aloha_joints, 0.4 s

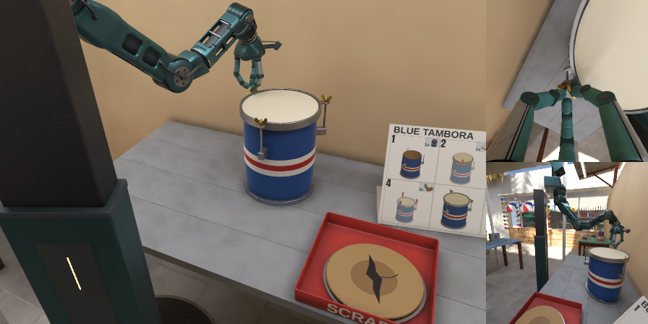R joints 44 39 80 16 -81 158, 502 -359 327, 1 0 -100, -95 31 -1, 10, tips 0 -10 151, 14 8 153, -11 6 152. Torso joints 774. Base. Camera -722 -416 831, 83 6 -55, 5 -100 -4
[0.760, 0.676, 1.388, 0.282, -1.415, 2.752, 0.06, 0.000, -0.010, 0.151, 0.014, 0.008, 0.153, -0.011, 0.006, 0.152, 0.774, 0.000, 0.000, 0.000]

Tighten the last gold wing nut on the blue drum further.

[0.730, 0.673, 1.393, 0.132, -1.380, 2.958, 0.07, 0.000, -0.013, 0.152, 0.013, 0.007, 0.152, -0.012, 0.007, 0.152, 0.774, 0.000, 0.000, 0.000]
